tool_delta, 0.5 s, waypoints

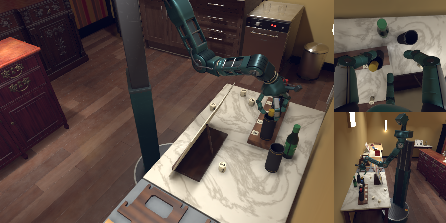R 403 720 825, 14 96 -22, -93 5 -37, 72, tips 0 -44 152, 38 22 152, -38 22 152. Base. Camera 946, -4 64 77, 100 7 0

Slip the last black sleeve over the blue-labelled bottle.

R572543568497511522508t500497500i503502500m497502500 B500500500
